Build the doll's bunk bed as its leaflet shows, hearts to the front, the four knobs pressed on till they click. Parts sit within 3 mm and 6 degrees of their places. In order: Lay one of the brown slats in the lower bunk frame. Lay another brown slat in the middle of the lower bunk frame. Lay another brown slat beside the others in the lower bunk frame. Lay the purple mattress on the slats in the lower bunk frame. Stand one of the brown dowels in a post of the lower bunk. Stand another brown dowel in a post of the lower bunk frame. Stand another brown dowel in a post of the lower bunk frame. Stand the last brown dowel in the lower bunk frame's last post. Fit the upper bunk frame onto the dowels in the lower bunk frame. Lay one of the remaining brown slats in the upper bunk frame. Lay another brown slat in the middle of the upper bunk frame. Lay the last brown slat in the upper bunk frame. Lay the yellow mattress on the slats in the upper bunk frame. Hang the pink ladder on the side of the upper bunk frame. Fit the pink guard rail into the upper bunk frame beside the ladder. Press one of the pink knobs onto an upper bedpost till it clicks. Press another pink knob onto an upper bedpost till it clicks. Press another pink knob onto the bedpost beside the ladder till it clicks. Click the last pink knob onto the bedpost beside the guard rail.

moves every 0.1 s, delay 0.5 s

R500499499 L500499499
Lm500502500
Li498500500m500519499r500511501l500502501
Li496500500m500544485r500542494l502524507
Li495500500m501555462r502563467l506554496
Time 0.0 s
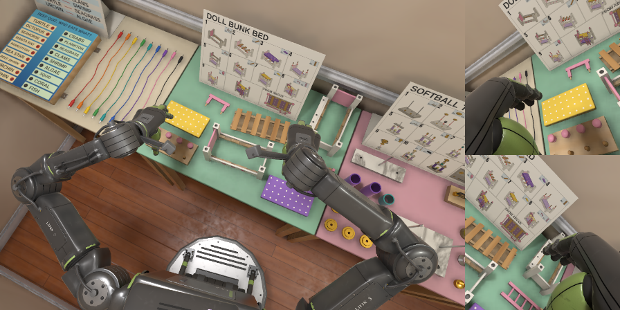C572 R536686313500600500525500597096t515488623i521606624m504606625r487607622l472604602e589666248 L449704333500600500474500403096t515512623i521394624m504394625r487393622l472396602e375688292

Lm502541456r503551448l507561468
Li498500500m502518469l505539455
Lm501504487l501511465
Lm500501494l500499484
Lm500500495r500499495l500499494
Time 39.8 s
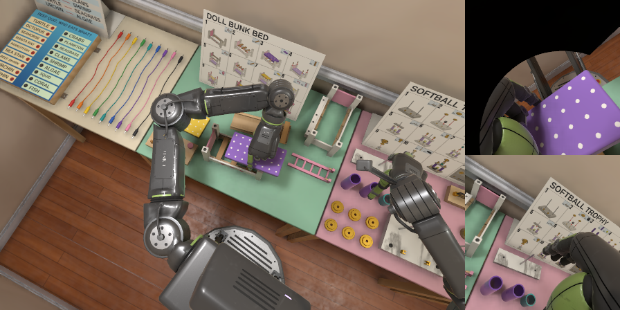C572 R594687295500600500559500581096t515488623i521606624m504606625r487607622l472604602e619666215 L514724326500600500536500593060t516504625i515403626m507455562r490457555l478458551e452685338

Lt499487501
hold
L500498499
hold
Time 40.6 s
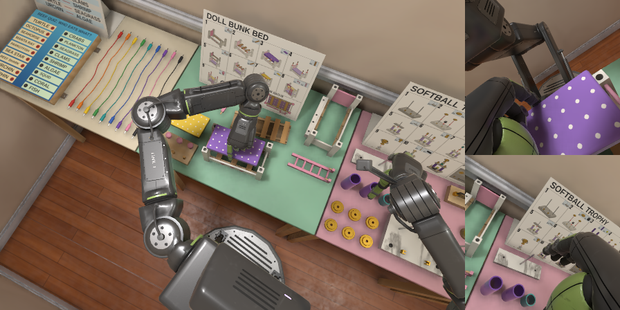C572 R594686295500600500559500581096t515488623i521606624m504606625r487607622l472604602e619666215 L503733334500600500536500593060t515504625i515403626m507455562r490457555l478458551e445687337

hold
L502505499499499499500
L503513500
L502522500499499500500
L501528500
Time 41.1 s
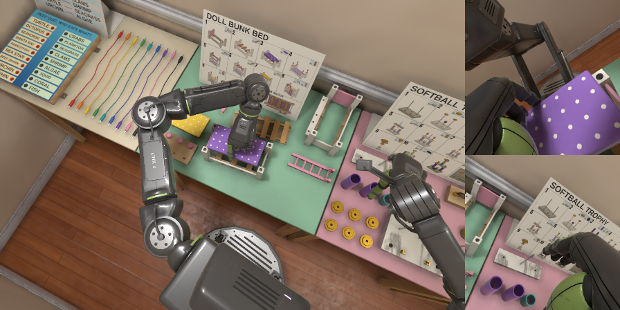C572 R594686295500600500559500581096t515488623i521606624m504606625r487607622l472604602e619666215 L503732335500600500536500593060t515504625i515403626m507455562r490457555l478458551e445687337

L500530499e500510500
L499528499e501508501
L499522499
L500516499
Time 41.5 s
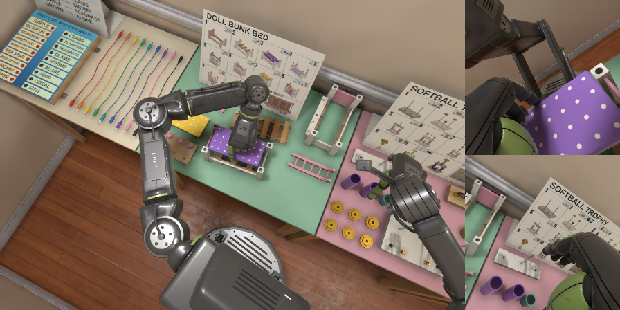C572 R593686295500600500559500581096t515488623i521606624m504606625r487607622l472604602e619666215 L504738335501600498535501594060t515504625i515403626m507455562r490457555l478458551e446689338

L500508499
L500502499
hold
hold
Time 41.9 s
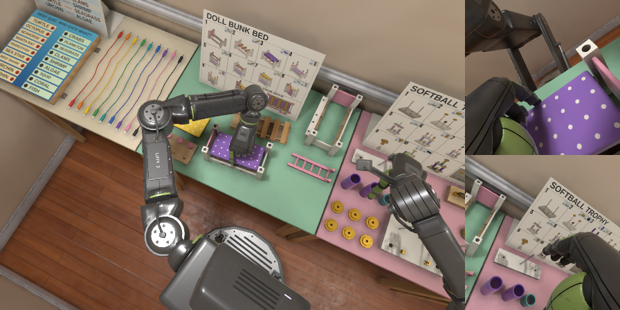C572 R593686295500600500559500581096t515488623i521606624m504606625r487607622l472604602e619666215 L504751335500600498535502594060t515504625i515403626m507455562r490457555l478458551e446694338

Lt501491501i500510501
Lt500497501i500503501
Lt500501500i500499500
Lt500503500i500497500
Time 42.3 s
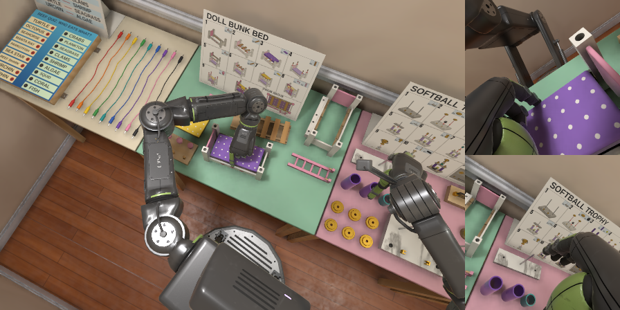C572 R593686295500600500559500581096t515488623i521606624m504606625r487607622l472604602e619666215 L504753335501600498535502594060t515504625i515403626m507455562r490457555l478458551e446695338

Lt500502500
hold
Li500499500m500501505r500501502l500501501
Lt500501500i500498500m500502507r500502506l501502506
Lm500501508r500501505l501501504
Lm500500506r500501507l501501503
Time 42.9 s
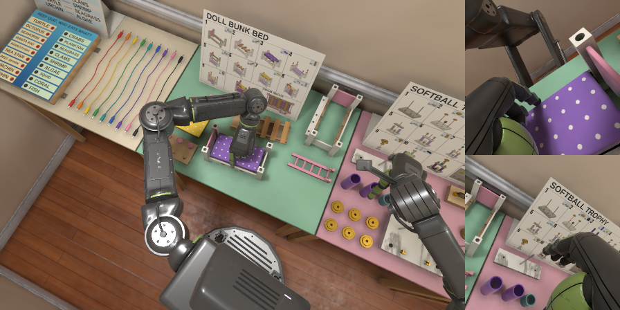C572 R593686295500600500559500581096t515488623i521606624m504606625r487607622l472604602e619666215 L504753335501600498535502594065t515508624i515400626m507455562r490457555l478458551e446695338

Lm500500505l501501503
L500497499r500501504
L499490499r500500502
L498480499500497500500l500500502
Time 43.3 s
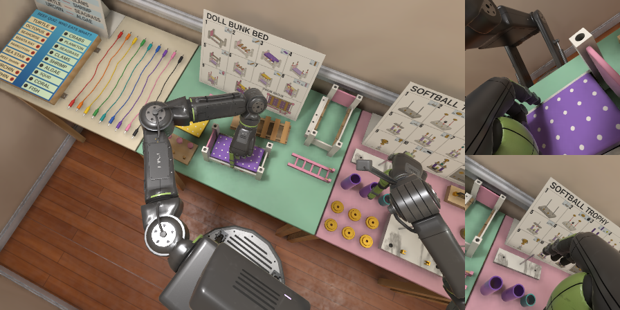C572 R593686295500600500559500581096t515488623i521606624m504606625r487607622l472604602e619666215 L504753335501600498535502594065t515508624i515399625m507457569r490459560l478460555e446695338

L494470499500489500500r500500501
L488463499500482500500
L478465500500477500500
L469472499500474501500t500494500i500506500e455490484
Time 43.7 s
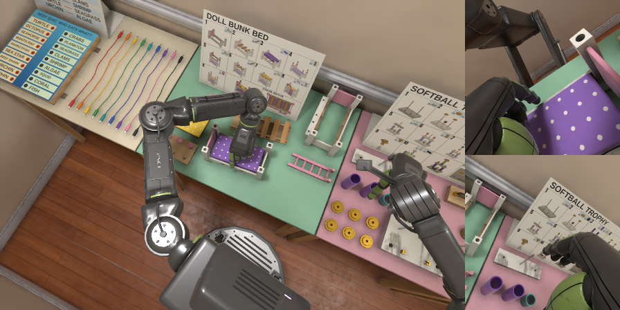C572 R594686295500600500559500581096t515488623i521606624m504606625r487607622l472604602e619666215 L504752335501600498535502594066t515508624i515398625m507457574r490460565l479461558e446694338

L464481499500472501500t500488500i500514500
L462488499500472500500t500488500i500513500
L462493499500472500500t500489500i500512500
L462497499500472501500t500488500i500513500
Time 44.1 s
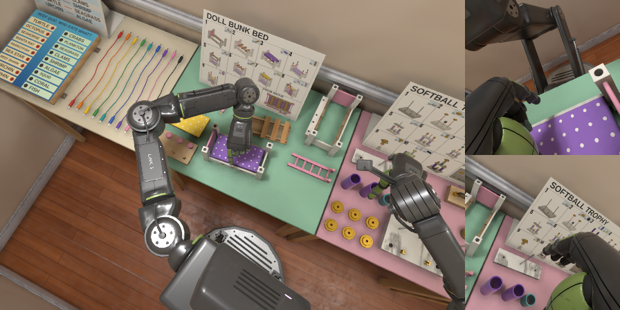C572 R594686295500600500559500581096t515488623i521606624m504606625r487607622l472604602e619666215 L498738335501600499511501599066t515508624i515398625m507457574r490460566l479461559e435690335

L463500499500473501500t500487500i500513500
L463504499500473501500t500489500i500512500
L463510499500472501500t500491500i500512500
L464515498501473500500t500491500i500504500
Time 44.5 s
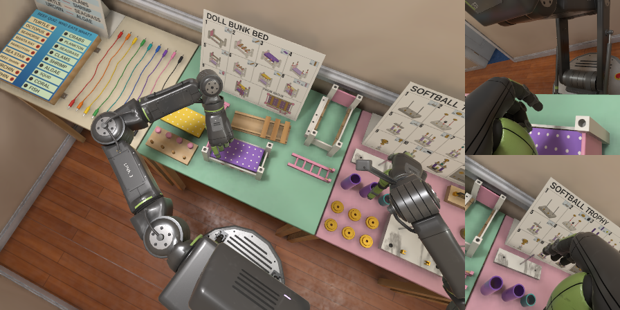C572 R593686295500600500559500581096t515488623i521606624m504606625r487607622l472604602e619666215 L482732335501600499468501595045t515495624i515414625m507457574r490460566l479461559e413690324

L470523498501475500500t500491500i500505500e476509459
L478530498500477501500t500499499i500504499
L488527499500483500500t500495498i501510498m500500498r500500498l500499499
L495520499501490500500t500499500i500501500m499500500r500500499l500500501
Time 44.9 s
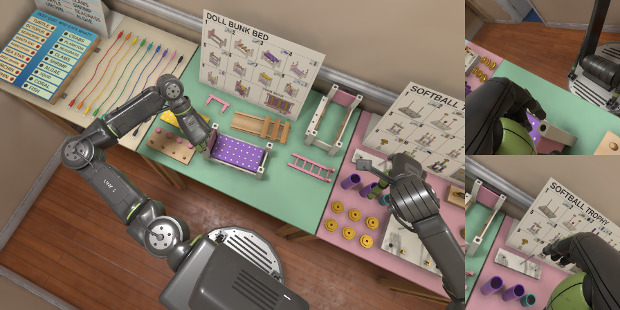C572 R593686296500600500559500581096t515488623i521606624m504606625r487607622l472604602e619666215 L465734335500600499432501573023t515481625i515429625m507457574r490460566l479461559e396693308

L499510500501495500500t500493499i500503499m500500499r500500499l500500499
Lt500499501i499496501m500500501r500500501l500500501
Lt500499500i500501500
Lt500496499i500506499m500500499r500500499l501500499
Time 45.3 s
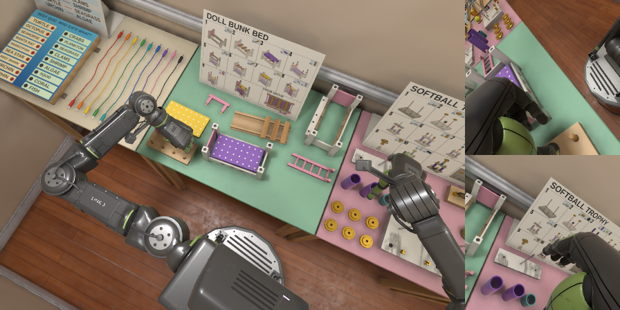C572 R593686295500600500559500581096t515488623i521606624m504606625r487607622l472604602e619666215 L455746335501600500411501546013t515475624i516436624m507457574r490460566l479461559e387695293

L500499499t500499500i500501500m500500501r500500501l501500500
L501504497t500501501i500496501
L502510495i499494501r500500501l500500501
L502515494
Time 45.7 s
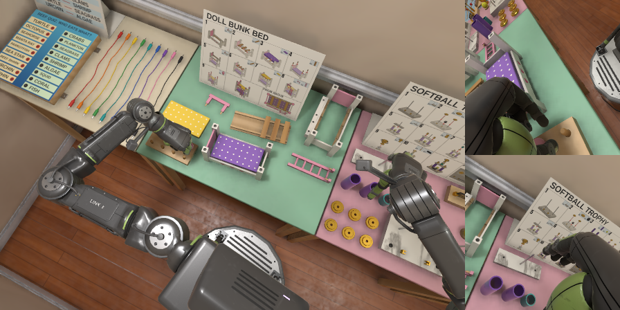C572 R593686295500600500559500581096t515488623i521606624m504606625r487607622l472604602e619666215 L454749335501600500409500542010t515471624i515436625m507457574r490460566l478461559e387695292

L501519494500500501500
L501517496
L501512498
L500506499
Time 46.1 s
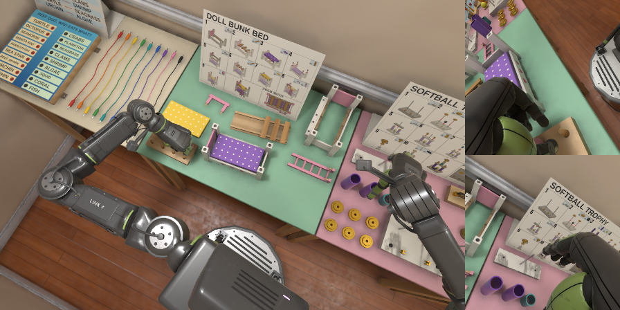C572 R593686295500600500559500581096t515488623i521606624m504606625r487607622l472604602e619666215 L455751335501600500409500542010t515471624i516436625m507457574r490460566l479461559e387695292

L500501499
hold
Lt500493500i500504501
hold
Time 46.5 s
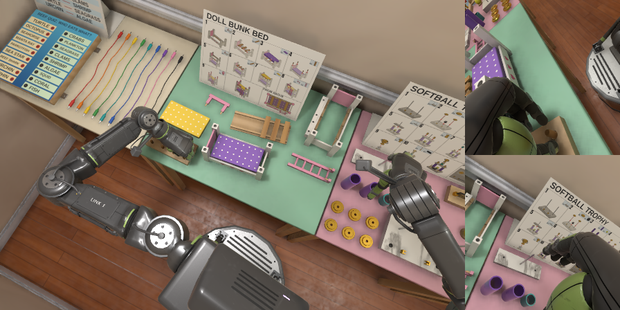C572 R593686295500600500559500581096t515488623i521606624m504606625r487607622l472604602e619666215 L455759333500600500409500542011t515471625i515435625m507457575r490460566l479461560e387695292

Lt500493500i501505500
Lt500494500i501507500
Lt500495500i501507500
Lt500495500i501507500
Lt500496498i501505498m500500499r500500499
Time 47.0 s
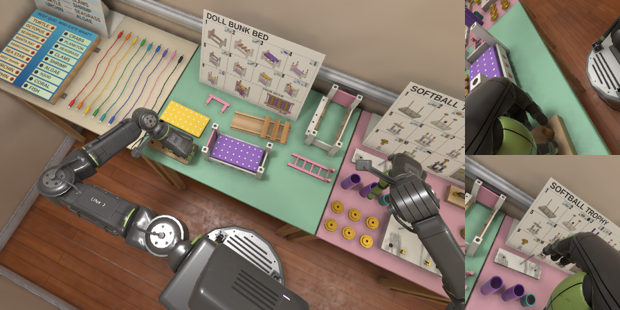C572 R593686295500600500559500581096t515488623i521606624m504606625r487607622l472604602e619666215 L455759333500600500409500542007t515468625i515436626m507457575r490460566l479461560e387695292

Lt500491496i501508496m500500497r500500497l500500497
Lt501491496l501500497
Lt501489497i501510497m500500497r500500497
Li502511497m500500497r500500497l501499497
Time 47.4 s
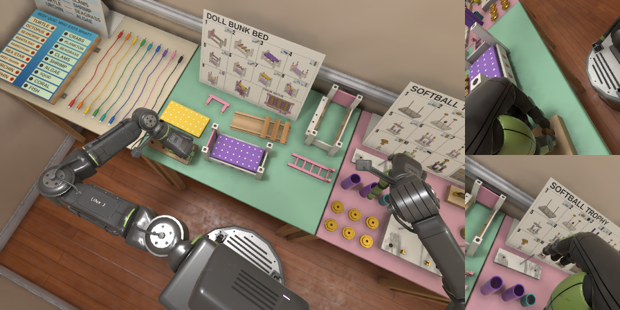C572 R593686295500600500559500581096t515488623i521606624m504606625r487607622l472604602e619666215 L455759333500600500409500542000t515463625i516442627m507457575r490460566l479461560e387695292

Lm500500497r500500497
Lm500500497r500500497l500500498
L501497499t502489497m500500497r500500497l500500498
L501490499m500500497l500500498
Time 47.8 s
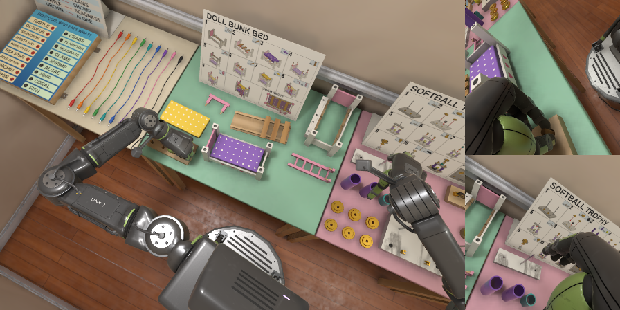C572 R593686295500600500559500581096t515488623i521606624m504606625r487607622l472604602e619666215 L455759333500600500409500542000t515462624i516442626m507457572r490460564l479461557e387695292

L501480500500499500500m500500497r500499498l500499498
L503467500500497500500
L507457499500495500500i501512496m500499497r500499498l500499499e498504495
L515452500500492500500
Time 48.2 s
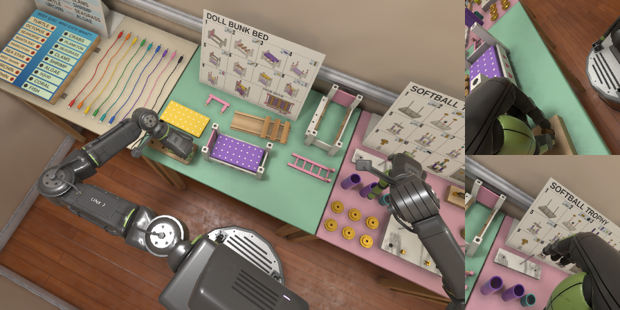C572 R593686295500600500559500581096t515488623i521606624m504606625r487607622l472604602e619666215 L455759333500600500409500542000t515462625i516443626m507457568r490460560l479460554e387695292

L523453501500491500500
L534460501499490500500m500499499r499499499l500499499
L542468502499490500500
L548477502500489500500
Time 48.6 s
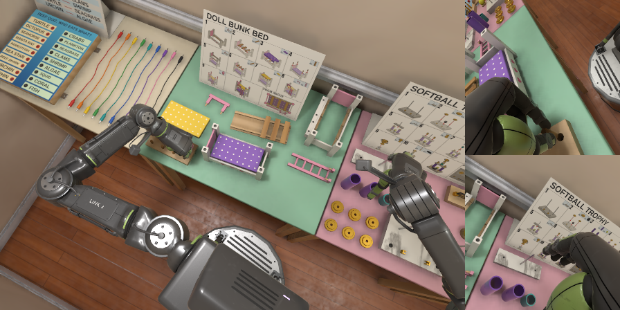C572 R593686295500600500559500581096t515488623i521606624m504606625r487607622l472604602e619666215 L456748333500600500408500539000t515462625i516442626m507456565r490459558l479459552e386696290

L552485502500489500500r500498500
L554492502500489500500
L554497502500488500500
L554501501501488499500
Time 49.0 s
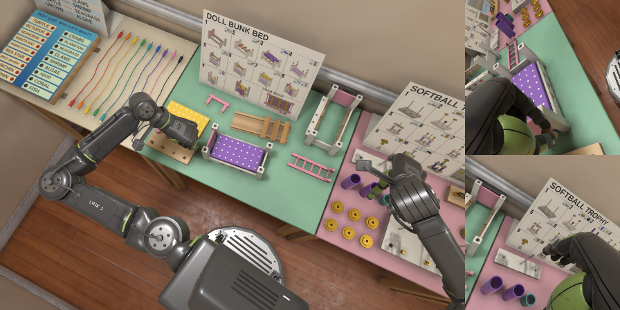C572 R593686295500600500559500581096t515488623i521606624m504606625r487607622l472604602e619666215 L467730334500600500403500526000t515462625i516443626m507455563r490459556l478458551e390694298

L554502501501489499500
L554503502501490500500
L553504502501490500500e542492529
L549506501500491499500e542492524
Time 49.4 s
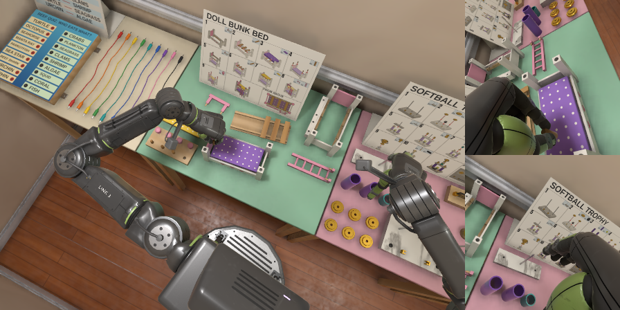C572 R593686295500600500559500581096t515488623i521606624m504606625r487607622l472604602e619666215 L490724335499600499400499509000t515462625i516443626m507455563r490457556l478458551e401691314

L541507501501493499500e536495518
L527509501501496500500e524497511
L514509501501498500500e514502506
L506505500e506502503
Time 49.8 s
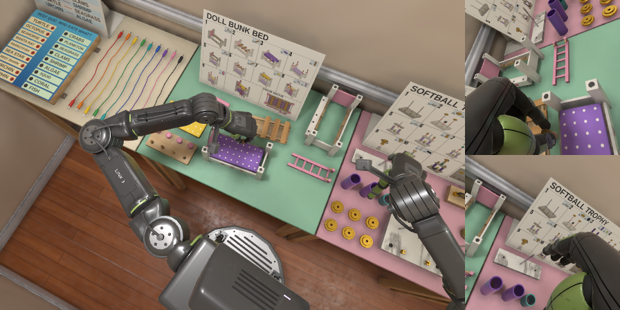C572 R593686296500600500559500581096t515488623i521606624m504606625r487607622l472604602e619666215 L514726336499600499400499494000t515462625i516443626m507455563r490457556l478458551e419688328

hold
hold
hold
L499495500494499498500
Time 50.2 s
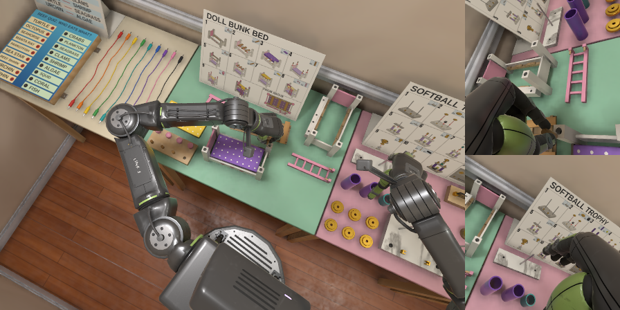C572 R594687295500600500559500581096t515488623i521606624m504606625r487607622l472604602e619666215 L529729336499600499401499485000t515462625i516443626m507455563r490457556l478458551e431687333

L499492501488499497500
L499496502487500497500
L499501501489500497500
L499502500494500498500
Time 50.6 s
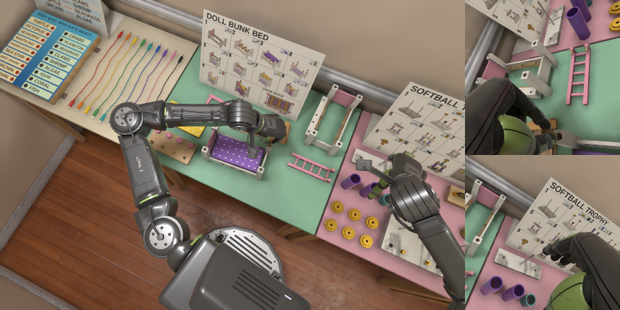C572 R593687295500600500559500581096t515488623i521606624m504606625r487607622l472604602e619666215 L530730336500600500401500485000t515462625i516443626m507455563r490457556l478458551e431687334

L500500499498500499500
hold
hold
L500499499501500501500
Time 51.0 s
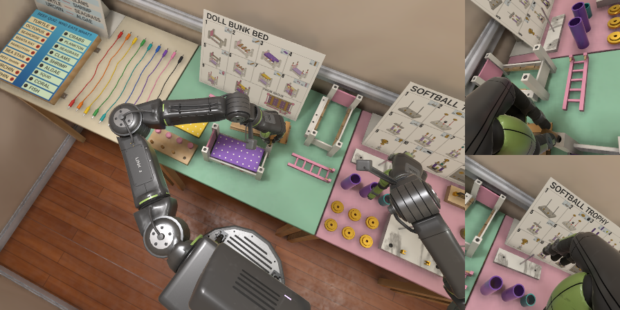C572 R593686295500600500559500581096t515488623i521606624m504606625r487607622l472604602e619666215 L530729336503599484401501484000t515462625i516443626m507455563r490457556l478458551e430689333

L500500498503500503500
L501501498504500506500
L502502497505501507500
L502502498505501507500
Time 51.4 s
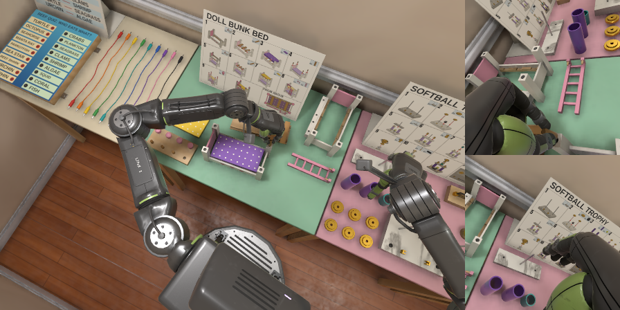C572 R593686295500600500559500581096t515488623i521606624m504606625r487607622l472604602e619666215 L530729336505598480401502484000t515462625i516443626m507455563r490457556l478458551e429690333

L500503498504500504500
L500504499
L499505499
L499505499
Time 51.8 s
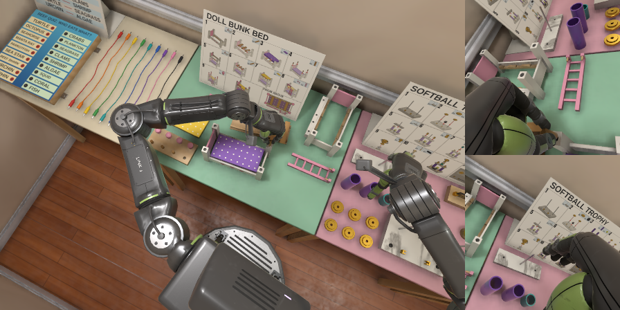C572 R593686295500600500559500581096t515488623i521606624m504606625r487607622l472604602e619666215 L530730336499599484401496484000t515462625i516443626m507455563r490457556l478458551e433688334

L500504499
L500499499
hold
hold
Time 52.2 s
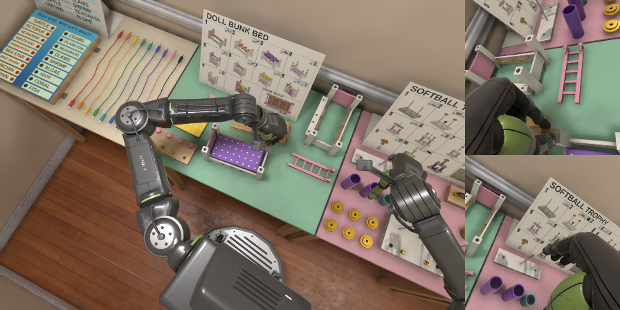C572 R594686295500600500559500581096t515488623i521606624m504606625r487607622l472604602e619666215 L531732336494599489402492484000t515462625i516443626m507455563r490457556l478458551e434688335

hold
hold
hold
hold
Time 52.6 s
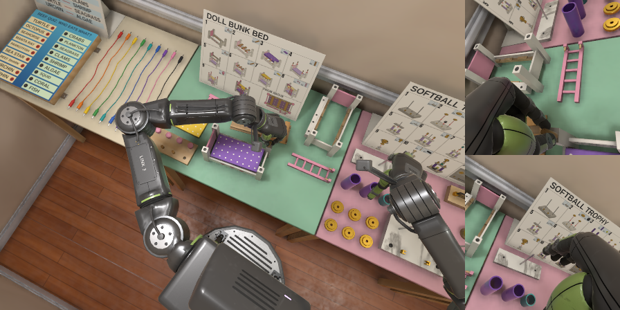C572 R593686295500600500559500581096t515488623i521606624m504606625r487607622l472604602e619666215 L530733336494599489402492484000t515462625i516443626m507455563r490457556l478458551e434688335

L501498499500500501500
L501495499
L502494500500501502500
L501498500
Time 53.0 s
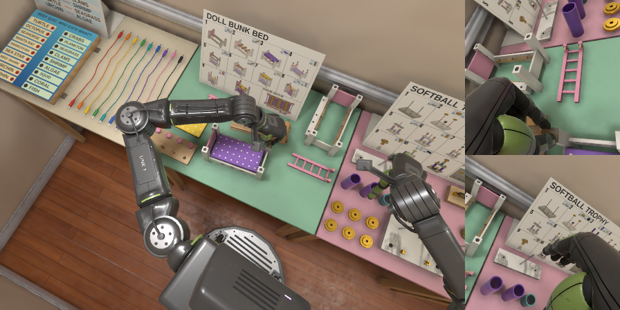C572 R593686295500600500559500581096t515488623i521606624m504606625r487607622l472604602e619666215 L530733336494599489402492484000t515462625i516443626m507455563r490457556l478458551e434688335

L500503499
L500505499
L500504499
L500499499
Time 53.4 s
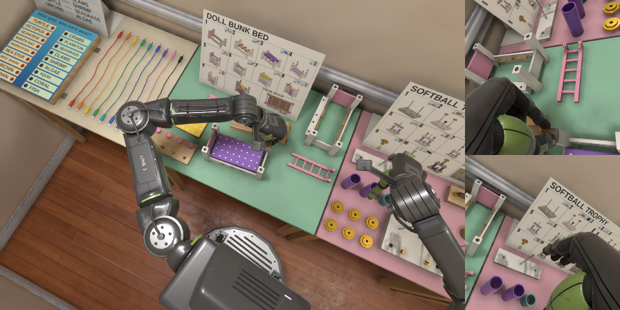C572 R594686295500600500559500581096t515488623i521606624m504606625r487607622l472604602e619666215 L531732336493599489402491484000t515462625i516443626m507455563r490457556l478458551e435688335

hold
hold
hold
hold
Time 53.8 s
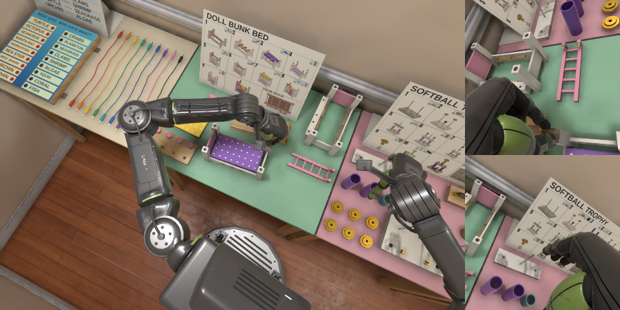C572 R593686295500600500559500581096t515488623i521606624m504606625r487607622l472604602e619666215 L531733336492599489402490485000t515462625i516443626m507455563r490457556l478458551e436688335

hold
L499498499t502489496i502510497
L499495499
L500492499
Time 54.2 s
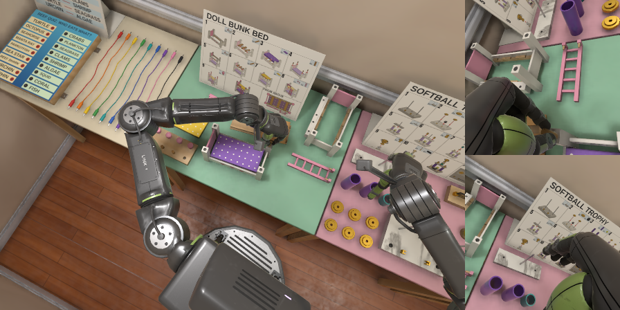C572 R594686295500600500559500581096t515488623i521606624m504606625r487607622l472604602e619666215 L531733336492599489402490485000t515462625i516443626m507455563r490457556l478458551e436688335

hold
L500497498
hold
hold
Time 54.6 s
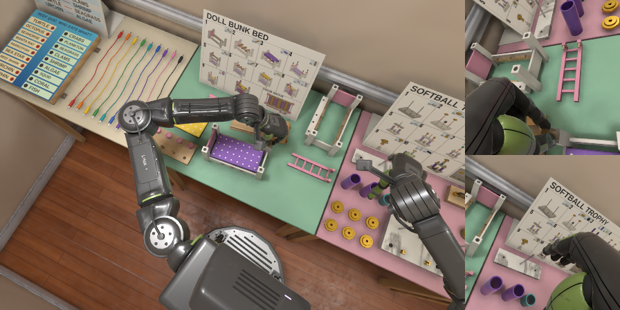C572 R594686295500600500559500581096t515488623i521606624m504606625r487607622l472604602e619666215 L531733336491599489402490485000t516462625i516442626m507455563r490457556l478458551e436688335

hold
L499500500499499498500
L498501500498499496500
L498503499
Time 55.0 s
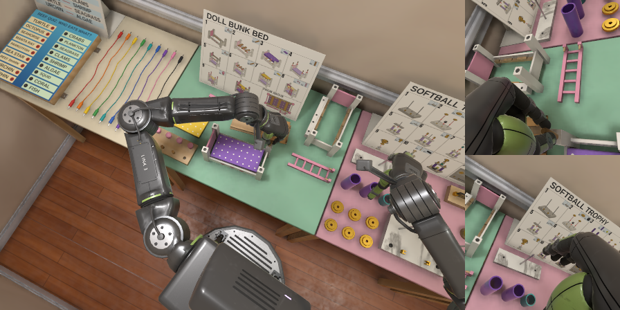C572 R593686295500600500559500581096t515488623i521606624m504606625r487607622l472604602e619666215 L531731336492599489402490485000t516461625i516442626m507455563r490457556l478458551e436687335

L499504499
L500504499
L500505499
L500505499
L500498499
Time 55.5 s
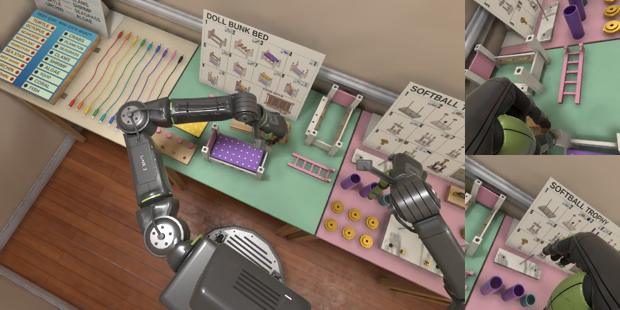C572 R593686295500600500559500581096t515488623i521606624m504606625r487607622l472604602e619666215 L531732336495599487402493484000t516461625i516442626m507455563r490457556l478458551e434689335

hold
L500498499
hold
Lt501491497i501512496
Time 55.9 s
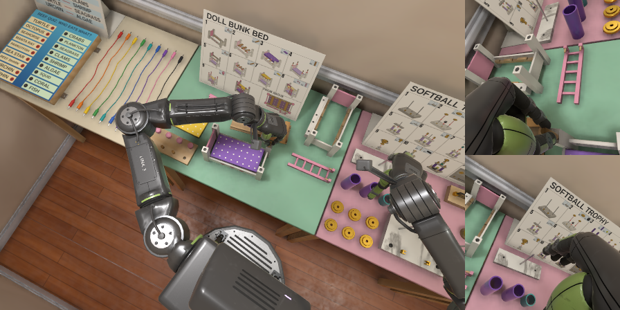C572 R593686295500600500559500581096t515488623i521606624m504606625r487607622l472604602e619666215 L531733336496599487401493484000t516461624i516442626m507455563r490457556l478458551e434689335

hold
hold
L499496499502500499500
L499495498504500497500
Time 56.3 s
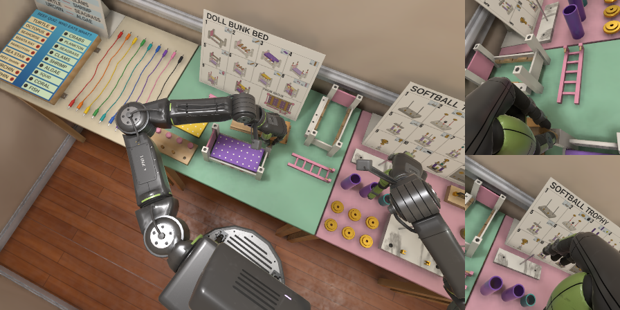C572 R594687296500600500559500581096t515488623i521606624m504606625r487607622l472604602e619666215 L531733336495599487401493484000t516461624i516442626m507455563r490457556l478458551e434689335

L499495497507500495500
L499497496509500494500
L499497496510500494500
L499498497509500495500
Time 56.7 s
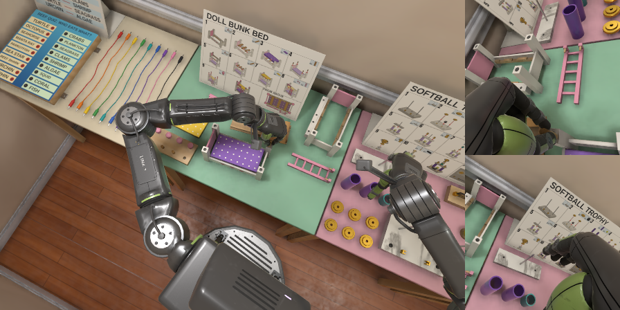C572 R593686295500600500559500581096t515488623i521606624m504606625r487607622l472604602e619666215 L531733336495599487401493484000t516461624i516443626m507455563r490457556l478458551e433689335

hold
L500499498
hold
hold
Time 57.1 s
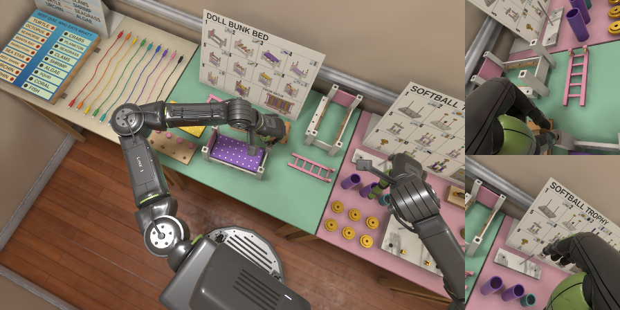C572 R593686295500600500559500581096t515488623i521606624m504606625r487607622l472604602e619666215 L531732336503600498401503484000t516461624i516443626m507455563r490457556l478458551e429690333

hold
hold
L500501500
L500503500
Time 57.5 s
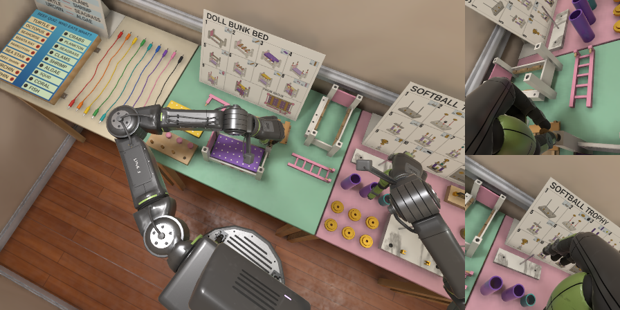C572 R594686295500600500559500581096t515488623i521606624m504606625r487607622l472604602e619666215 L531731336506600504401507484000t516461624i516443626m507455563r490457556l478458551e428690333

L499504499
L499504498
L500505499
L500505499
L500499499
Lt500493498
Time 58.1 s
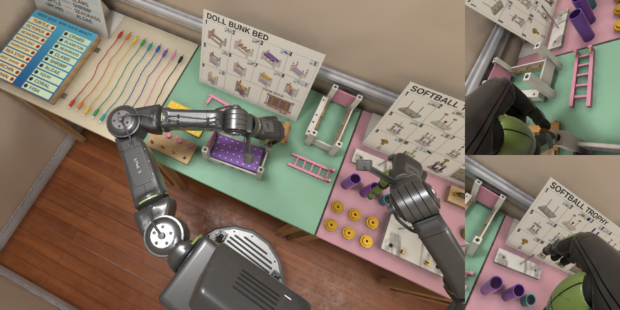C572 R593686295500600500559500581096t515488623i521606624m504606625r487607622l472604602e619666215 L531733336506600504401507484000t516461624i516443626m507455563r490457556l478458551e428690333

hold
hold
Lt500493498
hold
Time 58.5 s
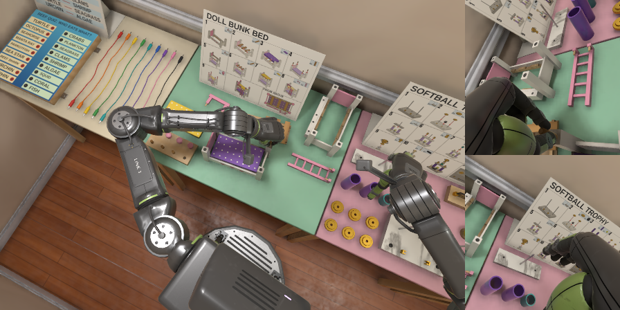C572 R593686295500600500559500581096t515488623i521606624m504606625r487607622l472604602e619666215 L530735336506600504401507484000t516458624i517447625m507455563r490457556l478458551e428691333

hold
Lt500497499i501503499r500500499
Lt500498499i501502499m500501502r500501501l501501501
Lm500501503r500501503l501501502
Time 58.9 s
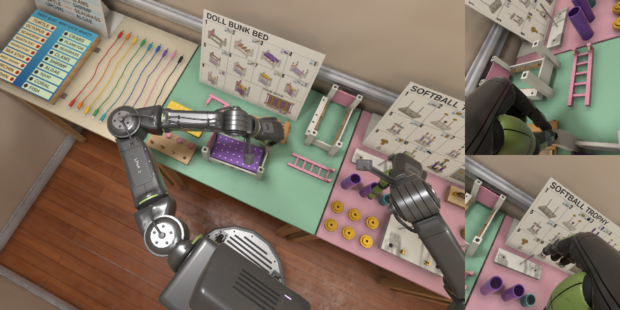C572 R593686295500600500559500581096t515488623i521606624m504606625r487607622l472604602e619666215 L531734336506600504401507484000t516458624i516447625m507455563r490457556l478458551e428691333

Lm500501504r500501503l501501503
Li500503499r500501503
Lm500500502l500501502
hold
